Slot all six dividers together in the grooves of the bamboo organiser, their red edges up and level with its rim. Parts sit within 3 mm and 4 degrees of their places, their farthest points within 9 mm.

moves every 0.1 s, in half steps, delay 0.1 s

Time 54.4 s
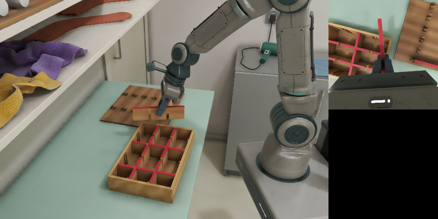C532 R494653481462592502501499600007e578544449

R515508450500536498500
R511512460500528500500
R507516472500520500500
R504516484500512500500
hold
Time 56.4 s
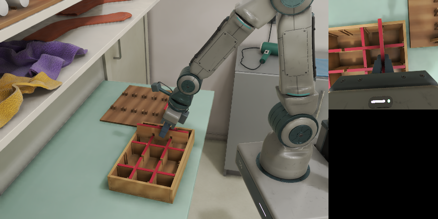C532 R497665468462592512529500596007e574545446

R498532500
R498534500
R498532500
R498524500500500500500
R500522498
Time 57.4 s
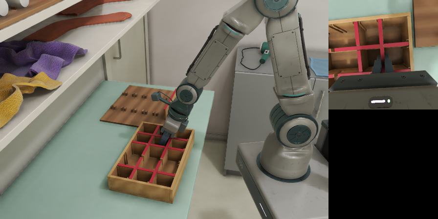C532 R497673468463592512529500596007e566547447

R500484502
R502466500
R500448500
R500440504500504500500
R502446512500508500500
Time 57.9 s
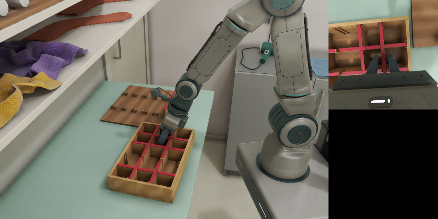C532 R497668468463592511529500596026e571545446

R503460526500516500500
R503472538500524500500
R505484546500532500500
R505494552502536500500
R505500554502538500500
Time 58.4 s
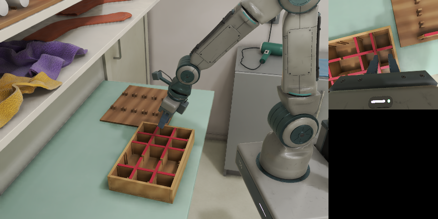C532 R498658476466592517546501589026e579544446

R505502554500538500500
R507502554500538500500
R507504554500538498500
R507504552500538498500e468508491
R507504554502536500500
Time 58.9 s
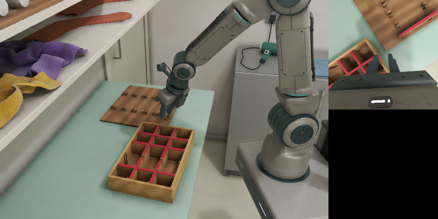C532 R500658490474592528574500567026e574545446

R507502552502536500500
R507502552500538500500
R507504552500538500500
R507504552500536500500
R507504550500536500500
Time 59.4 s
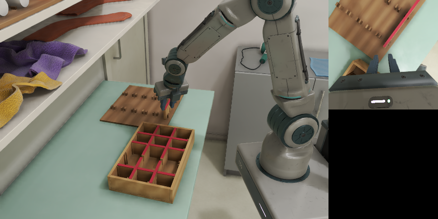C532 R502659504486592536593500537026e564547445

R507504550500538498500
R509504550500538498500
R507504550500536500500
R509504552500536500500
R507504550500536500500
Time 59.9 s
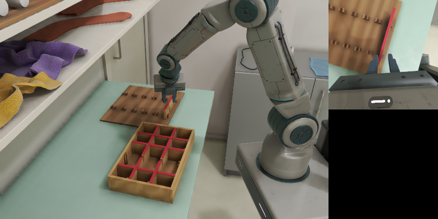C532 R504660518500593538600499503026e553552446

R505504546500534500500
R507502540500532500500
R507502532502526500500
R502502524502518500500
R500500512
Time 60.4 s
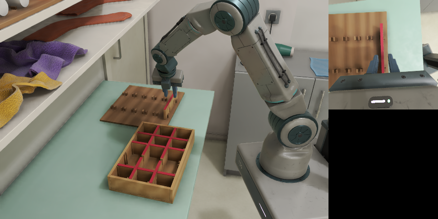C532 R506661530511592537596499473026e543557450

R500500504500502500500
hold
hold
R500516500
R500532502
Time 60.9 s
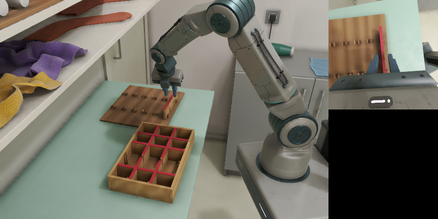C532 R506661531513592536595499469026e541558450

R500542502
R500544502
R500536502
R500526500
R502514500
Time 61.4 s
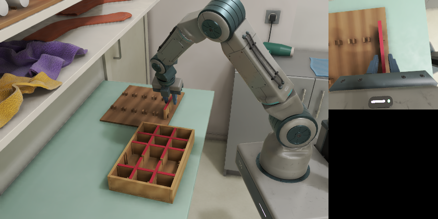C532 R506670532513592536595499469026e536562452

hold
R500500500
hold
R500500500500500500474
R500500500
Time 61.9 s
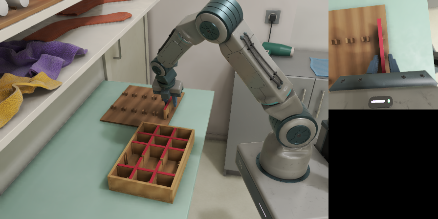C532 R506673532513592536595499469026e535563452

hold
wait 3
R500496500
R500476500
R500454500500500500500
R500436498
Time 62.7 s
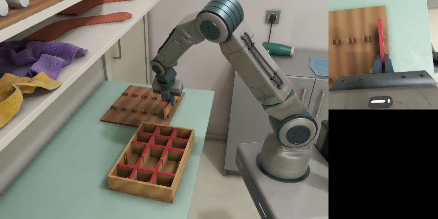C532 R506671532513592536595499469007e536562452

R498428496500498500500
R496438486500492500500
R493454472500486500500
R491472454500478500500
R489482440500470500500
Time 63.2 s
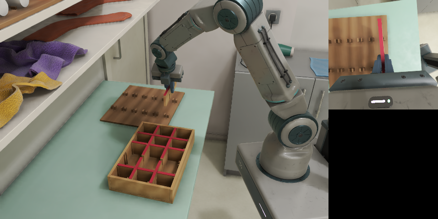C532 R505655529510592537597500475007e546555448

R487492432500466500500
R487498430500464500500
R485500428500464500500
R487500428500464500500
R487500428498464500500
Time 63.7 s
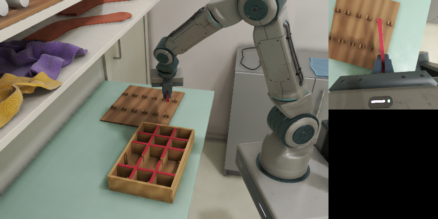C532 R501653511498592538600500506007e559549443

R485500428498464500500
R485500428500464500500
R487500426500464500500
R487500426500464500500
R487500428498464500500
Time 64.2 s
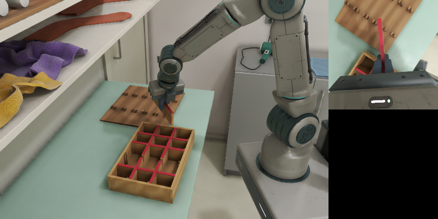C532 R498653493487592536593499536007e570546442

R487500428498462500500
R487500426500462500500
R487500426500464500500
R485500426498464500500
R487500426498464500500
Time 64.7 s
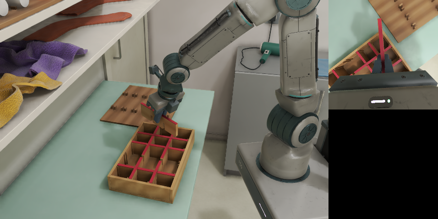C532 R494653473475593529575499566007e576544442

R489500426500464500500
R488502424500464500500
R487502426498464500500
R489504432498468500500
R491508442498472500500
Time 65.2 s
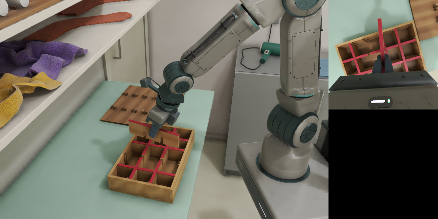C532 R490654451467593517546500589007e578544440

R493516456500478500500
R495520472500486500500
R496512488
hold
R500500500
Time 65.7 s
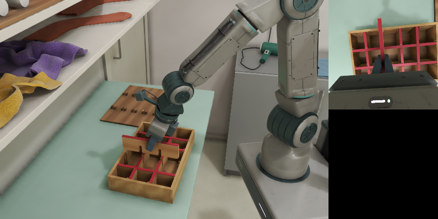C532 R488657441465593511530500595007e575545438

hold
hold
R502510500502498506500
R504520500502498510500
R504524500502498508500
R502520500
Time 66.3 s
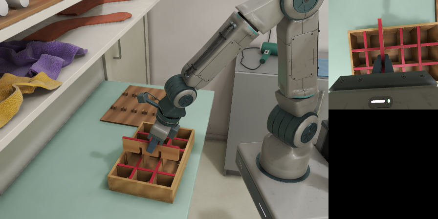C532 R488659440461591512529500596007e575545437

R502514498
R504508500
R502512500500500498500
R500514500498500494500
R498510500
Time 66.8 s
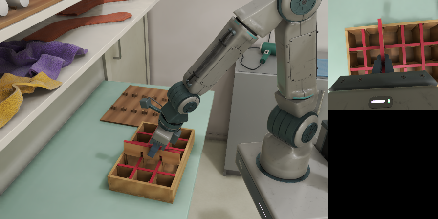C532 R489663440460591512528500596007e572545436

R500504500
hold
hold
R500514500500500498500
R498528500500500496500
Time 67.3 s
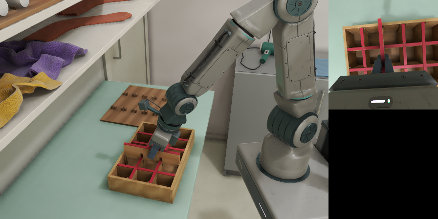C532 R489664440462592511529500596007e571546435

R498534500
R498532500
R500532498
R500532498
R500526500
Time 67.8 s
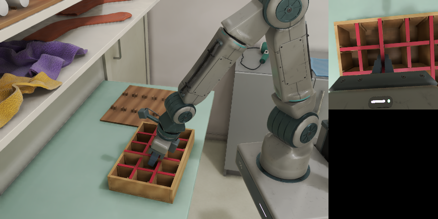C532 R488672440463592511529500596007e564548432

R500518500
R500520500
R500520500500500500500
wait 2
R500514500500500500529
R500508500
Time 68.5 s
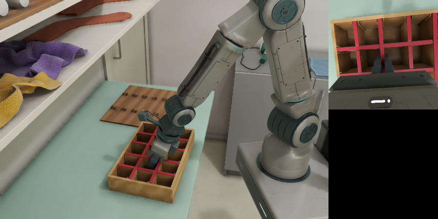C532 R488674440463592511529500596007e562549432

R498500498500500500500
R500484500
R500464500
R500446500
R508436504
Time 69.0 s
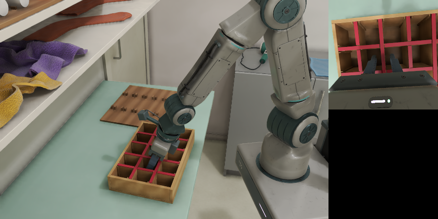C532 R489673440464592511529500596036e565548433

R518434508
R540440513
R566450521
R581464524
R581476524
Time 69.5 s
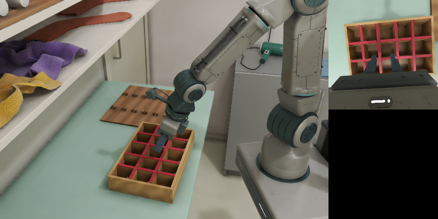C532 R497655443463592511529500596036e585543444

R566484521
R548488515502500500500
R524496508
R508500502
hold
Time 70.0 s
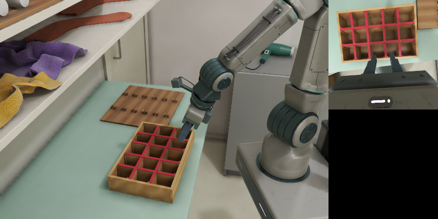C532 R512651447463592511528500596036e603544454

hold
hold
hold
hold
hold
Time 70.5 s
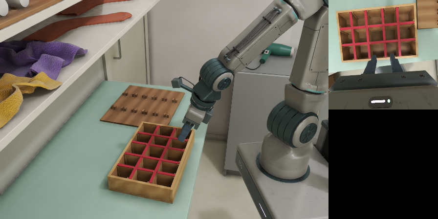C532 R512651447463592511529500596036e603544454

hold
hold
hold
hold
hold
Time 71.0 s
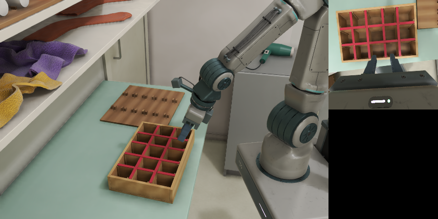C532 R512651447463592511529500596036e603544454

done
